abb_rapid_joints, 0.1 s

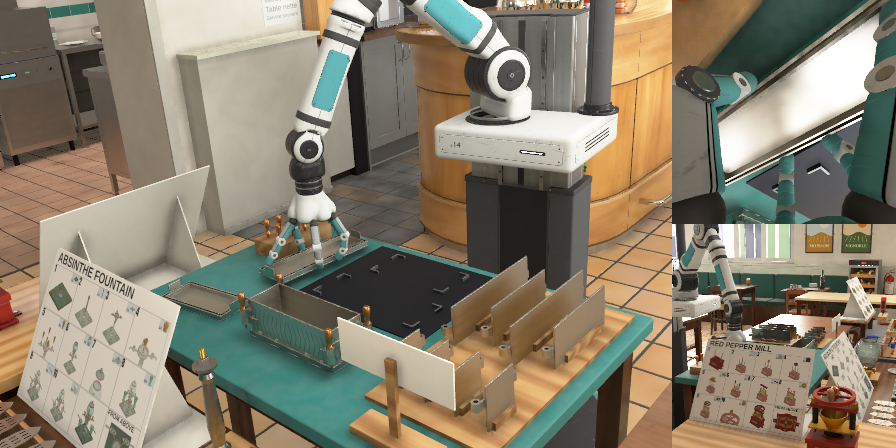R joints 34 38 116 1 26 -114, 446 -254 867, 0 0 -100, 18 98 0, 86, tips 0 -52 147, 106 -34 135, 27 42 146, -27 42 146, -106 -34 135. Torso joints 745. Base. Camera 1497 718 1497, -71 -61 -37, -62 78 -9
MoveAbsJ [33.5,38.0,116.1,0.6,25.8,-113.9], vmax, fine, tool0;
g_MoveTo 85.5;
Set_thumb [0.0,-52.3,146.5];
Set_index [105.9,-34.2,135.2];
Set_middle [26.7,42.0,146.1];
Set_ring [-26.9,42.4,146.2];
Set_little [-106.1,-34.4,135.1];
Set_torso [744.9];
Set_base [0.0,0.0,0.0];

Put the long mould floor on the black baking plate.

MoveAbsJ [31.6,33.6,118.7,0.8,26.6,-102.1], vmax, fine, tool0;
g_MoveTo 70.9;
Set_thumb [0.0,-20.5,136.5];
Set_index [99.9,-32.2,140.2];
Set_middle [15.7,18.0,139.1];
Set_ring [-15.1,17.6,139.2];
Set_little [-100.1,-32.4,140.1];
